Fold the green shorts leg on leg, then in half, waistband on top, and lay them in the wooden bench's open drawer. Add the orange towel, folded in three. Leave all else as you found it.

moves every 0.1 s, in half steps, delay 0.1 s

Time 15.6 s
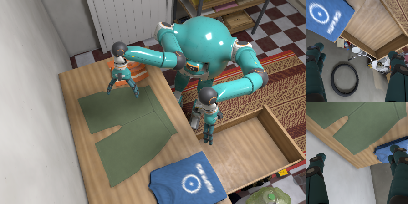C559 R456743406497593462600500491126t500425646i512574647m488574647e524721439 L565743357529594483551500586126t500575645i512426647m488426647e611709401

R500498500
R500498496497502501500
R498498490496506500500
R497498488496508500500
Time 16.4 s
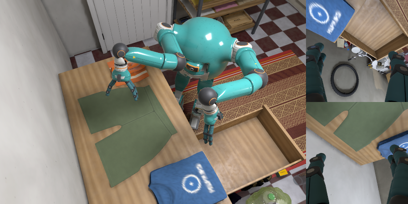C559 R455742402493590458599500483126t500425646i512574647m488574647e524723438 L565743356530594483551500586126t500575645i512426647m488426647e611710401

R497496472487514499500e502516496
R496488470485516500500e502516496
R498492466483516499500e506520496
R500490462481516498500e506520496 Le499494502
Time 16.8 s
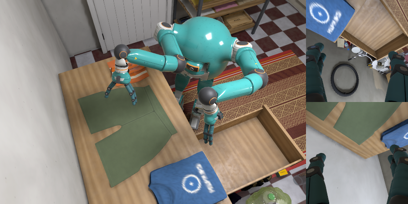C559 R454740395488586450596498473126t500425646i512574647m488574647e525726437 L565742356529594483551500586126t500575645i512426647m488426647e611710401

R500484461478518496500e502520496
R503484460477518494500e503520497
R507488457476518491500e508526497
R511480452474518490500e508528497
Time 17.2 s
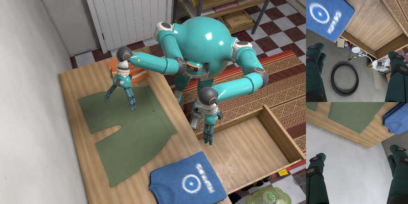C559 R454737387483578439591489461126t500425646i512574647m488574647e525731436 L565743357529594483551500586126t500575645i512426647m488426647e611709401

R510476454472520489500e502530496
R497472463472520494500e495536496
R469474495482520510500e485538493
R442482531501520527500e477538492
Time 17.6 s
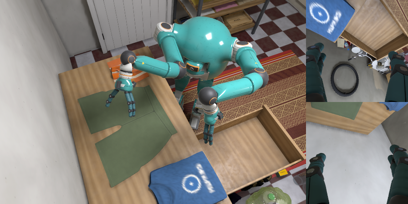C559 R455731377477565428584475451126t500425646i512574647m488574647e526737436 L565742356529594483551500586126t500575645i512426647m488426647e611709402

R431480554514520537500e467534491
R430476567521520540500e463534494
R436474572525522542500e462536496
R445470572527522543500e461538498
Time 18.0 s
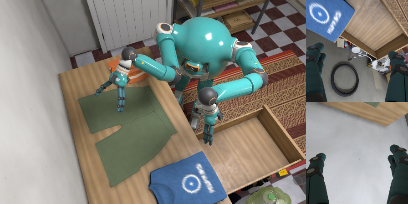C559 R440726387451561438579500438126t500425646i512574647m488574647e519745434 L565742356529594483551500586126t500575645i512426647m488426647e611709401

R454470571528522544500e461544498
R465464572530522545500e458544501
R477460569532524545500e459546503
R491456567532524545500e462546507
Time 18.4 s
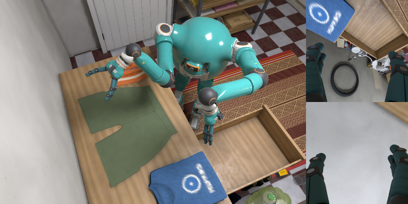C559 R429719404423551461561538431126t500425646i512574647m488574647e510754434 L565743356529594483551500586126t500575645i512426647m488426647e611709401

R504460563535524544500e460550510
R516460556536524545500e458552514
R528464548539524544500e458554516
R543468542541524545500e459554518
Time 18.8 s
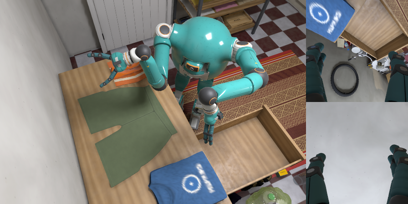C559 R430709418405527487529572437126t500425646i512574647m488574647e501765436 L565742356529594483551500586126t500575645i512426647m488426647e611709401

R555472534541524545500e459556523
R566480524540524547500e459556527
R576490517541524545500e459558532
R585502511541522545500e459556536
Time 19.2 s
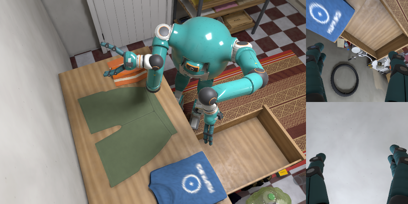C559 R442702427401493508491592462126t500425646i512574647m488574647e492777441 L565743356529594483551500586126t500575645i512426647m488426647e611709401

R592516505541522545500e461558542
R595524500543522546500e458554544
R575520504554540551500e436544554
R528510520551572556500e412536567
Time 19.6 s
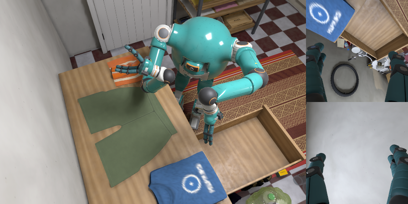C559 R462703428412456515455589497126t500425646i512574647m488574647e483790450 L565743356529594483551500586126t500575645i512426647m488426647e611709401

R491502529541590560500e407528578
R485502519535594562500e413522583
R496510498537594563500e421516585
R509522476539590564500e429506582
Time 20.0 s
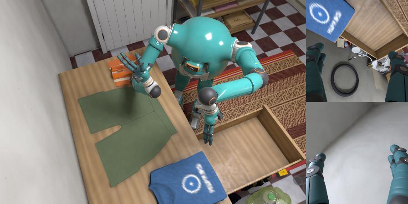C559 R466704433457416535440555559126t500425646i512574647m488574647e464796466 L565742356529594483551500586126t500575645i512426647m488426647e611709401

R527530464531580563500e438492568
R556532464515568564500e450476541
R583536468500554566500e461464517
R593544470491544568500e467456505
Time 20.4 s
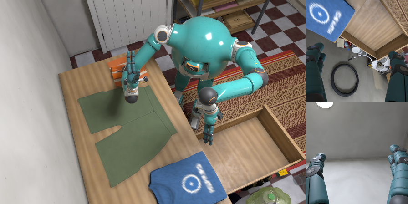C559 R475709426521405522474516595126t500425646i512574647m488574647e451795480 L565743357529594483551500586126t500575645i512426647m488426647e611709401

R588560468487540571500e469456501
R572576463487538571500e471456502
R554588459487536571500e472454505
R535596457487532571500e473452505
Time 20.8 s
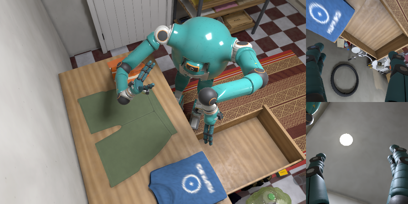C559 R495723418572431513498516599126t500425646i512574647m488574647e444786481 L565743356529594483551500586126t500575645i512426647m488426647e611709401

R516606457489530572500e475454506
R494610455491528573500e476454509
R472610456492526571500e478454510
R450610460494524570500e479456512
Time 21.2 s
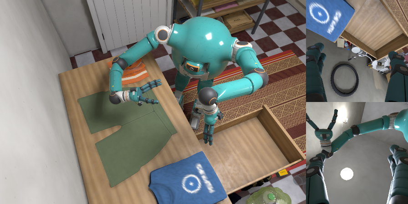C559 R499748408598479497509527596126t500425646i512574647m488574647e439776482 L565743356529594483551500586126t500575645i512426647m488426647e611709401

R432606466494524570500e481458513
R420598472497520569500e484460510
R422588473496512566500
R444580474492500565500
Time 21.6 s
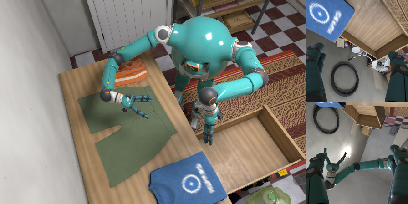C559 R485772400593530480509537593126t500425646i512574647m488574647e435768485 L565742356529594483551500586126t500575645i512426647m488426647e611709401

R469564471491486564500
R481552469491476562500
R482540467492474560500
R477530468495478559500
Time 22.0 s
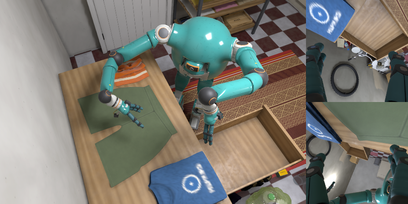C559 R475789393571568483481541589126t500425646i512574647m488574647e438760477 L565743356529594483551500586126t500575645i512426647m488426647e611709401

R475524469499486555500e522456457
R478518472502496549500e519458469
R479514475502504543500e517462473
R477506474501504540500e519464473
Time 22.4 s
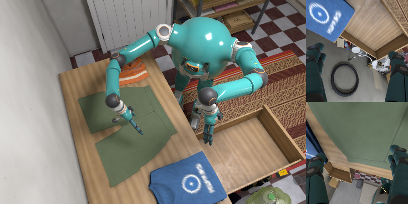C559 R469795387540591489456529585126t500425646i512574647m488574647e443752467 L565743356529594483551500586126t500575645i512426647m488426647e611709401

R473504477500504538500e517468477
R473496477498504534500e516466485
R472492479496504533500e515468487
R472488479497504531500e516470485
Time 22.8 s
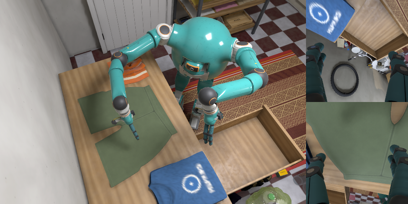C559 R463796381512599488453516587126t500425646i512574647m488574647e446744462 L565742356529594483551500586126t500575645i512426647m488426647e611709401

R472488480497504530500e516474485
R473484483496502529500e513472491
R474478484495502526500e512474492
R476480485496502522500e513480491
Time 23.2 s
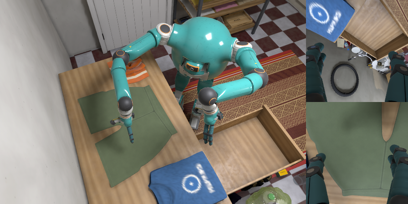C559 R456793377489598485452507587126t500425646i512574647m488574647e450738459 L565742356529594483551500586126t500575645i512426647m488426647e611709401

R477484487495502520500e509480495
R479480488495502520500
R482480492496502518500
R486486492496502514500
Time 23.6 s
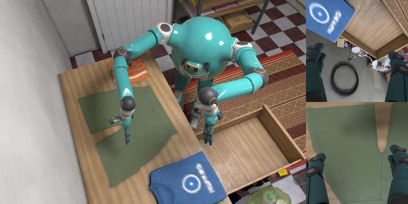C559 R450789374473595482452503588126t500425646i512574647m488574647e452733458 L565742356529594483551500586126t500575645i512426647m488426647e611709401

R488486492497502512500
R489488495498500508500
R493492497497500505500e503488499
R496496498
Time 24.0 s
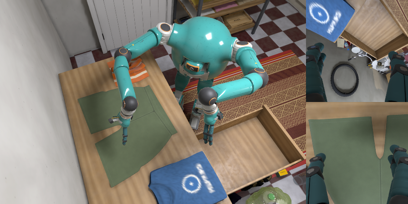C559 R447786372464591481453500588126t500425646i512574647m488574647e453732457 L565743356529594483551500586126t500575645i512426647m488426647e611709401

R498498499499500502500
hold
hold
hold
B504501500
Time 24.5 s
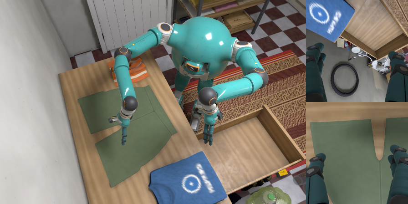C559 R446785372463591480453500588126t500425646i512574647m488574647e453730457 L565743356529594483551500586126t500575645i512426647m488426647e611709401

B515505500
B530510500
B542515501
B550518501
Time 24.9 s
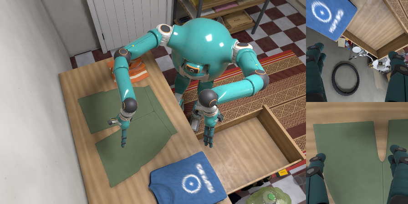C559 R446784366463590479453501588126t500425646i512574647m488574647e453730450 L565742351529594482551501586126t500575645i512426647m488426647e611709395

R502502496 B554519500
B554518500
B549517501
B540514501
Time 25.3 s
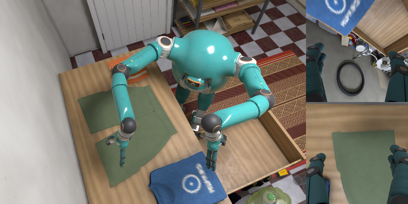C559 R446785340463591480453500588126t500425646i512574647m488574647e453730425 L565743325529594483551500586126t500575645i512426647m488426647e610709370

B529510500
B515505500
hold
hold
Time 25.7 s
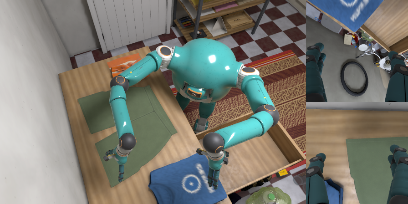C559 R446786325463591480453500588126t500425646i512574647m488574647e453730411 L565743310529594483550500586126t500575645i512426647m488426647e610709356

hold
hold
hold
hold
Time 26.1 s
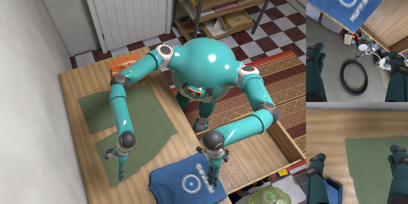C559 R446785326463591480453500588126t500425646i512574647m488574647e453730411 L565742311529594483550500586126t500575645i512426647m488426647e610709356

hold
R501500498t500504500i500496500m500496500 L492506516501496503500t500496500i500504500m500504500e504496502
R501504494t500512500i500488500m500488500 L481514531501490507500t500488500i500512500m500512500e506486505
R502506492t500512500 L471522548502482510500t500488500i500512500m500512500e508476512
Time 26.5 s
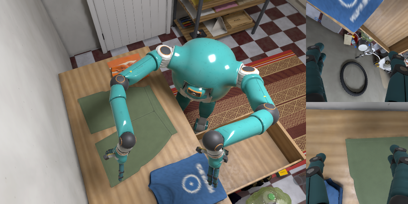C559 R446785326463591480453500588126t500426646i512573647m488573647e453730411 L564743312529594483549500587126t500574646i512427647m488427647e611709356

R502508492t500510499i500489499m500489499 L465528563505478513500t500490500i500511500m500511500e508468517
R502510492501500498500t500507500i500489500m500489500 L461534570504476515500t500493500i500511500m500511500e509472515
R501508489t500506500i500489500m500489500 L462532568503476517500t500494500i500511500m500511500e510478511
R501512489t500505500i500488500m500488500 L465538567506476516500t500495500i500511500m500511500
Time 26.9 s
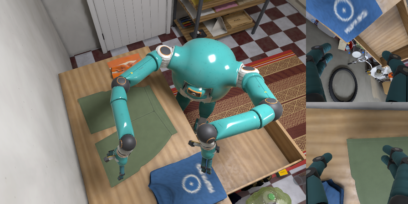C559 R446787324463591480453500588101t500440646i512558647m488558647e454732409 L556749325522597489535503593101t500560646i512442647m488442647e612703359

R501512489t500506500i500489500m500489500 L465538567506476516500t500494500i500511500m500511500
R500512491t500507500i500490500m500490500 L464540565506474516500t500493500i500510500m500510500
R500512491t500508500i500495500m500495500 L465540563506474516500t500492500i500504500m500504500
R498514490501500498500t500509500i500497500m500497500 L467542562505474518500t500491500i500504500m500504500
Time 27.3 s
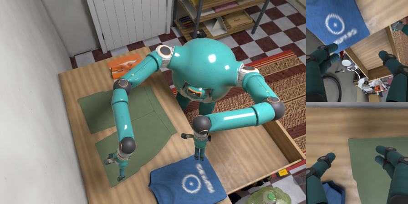C559 R447789322464591480453500588080t500447646i512544647m488544647e456733407 L548758340512599495517502599081t500553646i512455647m488455647e614702359

R498514490t500502500i500499500m500499500 L467544562504476515500t500495500i500500499m500500499
R498514490t500504500i500493500m500493500 L468546560504476511500t500497499i500507499m500507499
R497516492t500501500i500499500m500499500 L466548559501476507500t500500499i500501500m500501500
R495518491501500498500t500504500 L469552558500476504500t500497499
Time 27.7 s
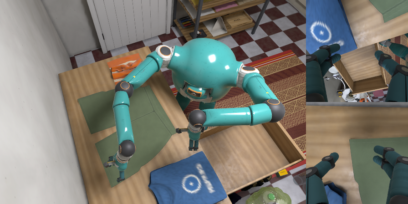C559 R446793319464591481453500588071t500453646i512541647m488541647e458735405 L540768354502600500498500600070t500546646i512459646m488459646e614704358

R493518490i500499500m500499500 L469554558501476503500t500497500
R493520490t500503500i500501500m500501500 L468556556502476501500
R493520490i500501500m500501500 L470558557500476500500
R493522490501500498500 L471560555500476500500
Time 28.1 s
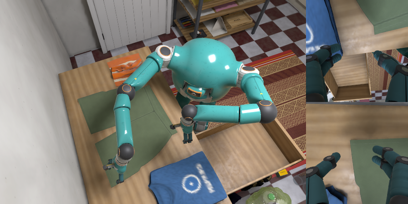C559 R445797318465592481453500588066t500457646i512539647m488539647e460738403 L533780367500600500479500598066t500543645i512459647m488459647e606706358

R493522490 L472560551500478500500
R491524491501500498500 L475564550500478500500
R491524491 L476564548500476500500
R493518492 L481552537500480500500
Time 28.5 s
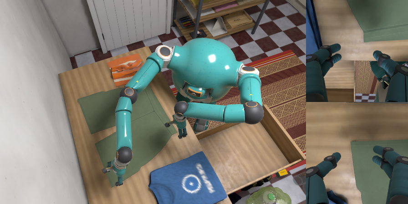C559 R443802315467593482453500588066t500458646i512540647m488540647e464742401 L527794379500600500463500593066t500542645i512459647m488459647e594710359

R496512494 L487538525500488500500e467508509
R496508498500500500500 L492520512499494502500
hold
R500500500 L502500501502500501500
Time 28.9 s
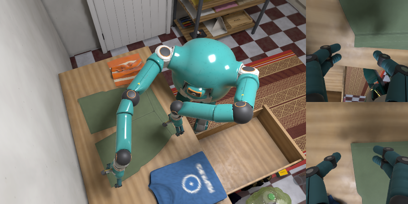C559 R442805314467593482453500588066t500458646i512540647m488540647e466744399 L524803385500600499453501588066t500542645i512459647m488459647e587712361

hold
L499500502
R497500507 L497498505 B502500502
R491500520500502500500 L498498514500502500500 B505499505
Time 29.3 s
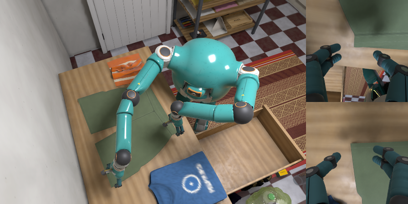C559 R442805314467593482453500588066t500458646i512540647m488540647e466744399 L524803385500600500453500588066t500542645i512459647m488459647e587712361

R486502531500504500500 L497500521500504500500 B508499509
R483502541501506498500 L495502526500506500500 B511499512
R484502545501506498500 L496500529500506500500 B512500513
R484500545500504500500 L496500529500504500500 B513500513
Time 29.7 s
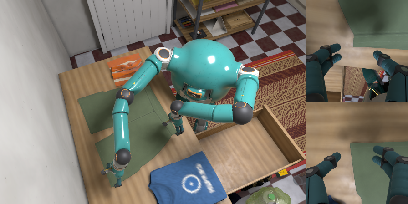C559 R442805315467593482453500588066t500458646i512540647m488540647e457742400 L524802386500600500453500588066t500542645i512459647m488459647e586712359

R484500543500504500500 L496500529500504500500 B512499513
R486500535500504500500 L495500524500504500500 B510499511
R488502525503504499500 L496500518500504500500 B507499508
R495498515 L499498511 B504500504
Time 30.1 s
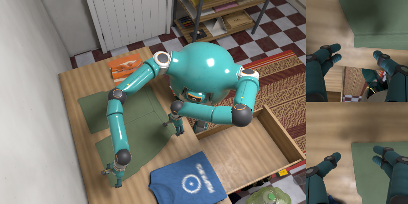C559 R442805314467593481452501588066t500458646i512540647m488540647e449740398 L524803385500600500452500588066t500542645i512459647m488459647e585711357

R499498506
hold
hold
hold
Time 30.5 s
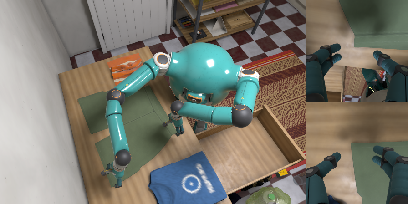C559 R442805314467593483453500588066t500458646i512540647m488540647e448740397 L524802385500600500453500588066t500542645i512459647m488459647e585711356

hold
hold
hold
R500506500503500499500t500504500i500496500m500496500 L500508500t500496500i500504500m500504500
R501514498505500498500t500511500i500490500m500490500 L498518499t500489500i500511500m500511500
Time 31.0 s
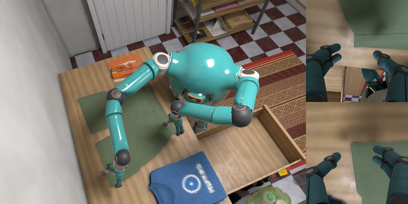C559 R442805314467593483453500588066t500458646i512540647m488540647e448740397 L524802385500600500453500588066t500542645i512459647m488459647e585711356

R502524496509498495500t500507499i500495499m500495499 L496528498502500501500t500493499i500505499m500505499
R504528495510498493500t500502500i500498500m500498500 L496534498502498501500t500498500i500502500m500502500
R504530495510498493500t500502500i500498500m500498500 L498536499502498501500t500498500i500502500m500502500
R504530495511498494500t500513498i500490499m500490499 L498536499502498501500t500488498i500510499m500510499
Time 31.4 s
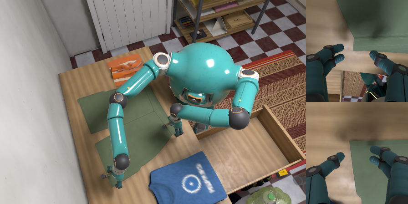C559 R443810314471595489452496587053t500465646i512534646m488534646e451743394 L523809385499600501452499588053t500535645i512466646m488466646e583715355

R502530496511498494500t500503500i500497500m500497500 L498538499t500497500i500503500m500503500
R502530496510498493500t500507498i500494499m500494499 L496536498502500501500t500494499i500505499m500505499
R502524496509498495500t500496501i500501501m500501501 L496530498504500502500t500503501i500499500m500499500
R503516497506500496500 L498522499
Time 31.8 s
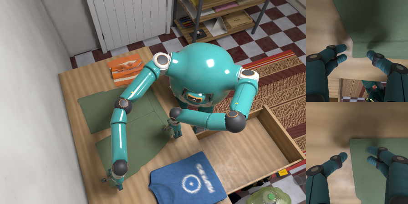C559 R443817313476597496450491586039t500472645i512528646m488528646e456748390 L522817385499600503451497587040t500528644i512472646m488472646e581720354

R503508499503500499500 Li500498501m500498501
Ri500501500m500501500 L499502502
hold
hold
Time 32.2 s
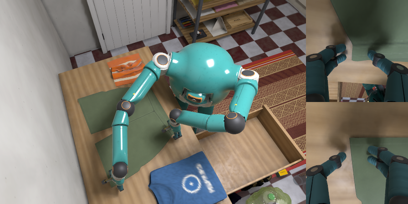C559 R444819313477597498450489586044t500469646i512530647m488530647e459750388 L522819385499600503451496587044t500531645i512470647m488470647e581723354

R498504499 L501504498
R498508499 L500506500
R500508500 L500508500
R500506500 L500508500
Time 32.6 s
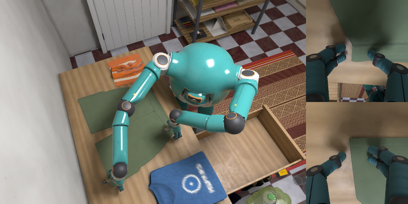C559 R443820313477597498450489586044t500469646i512530647m488530647e460750388 L522820385498600503451496587044t500531645i512470647m488470647e581723354

R500504500
hold
hold
R500502500 L500502500
R500504500 L500504500
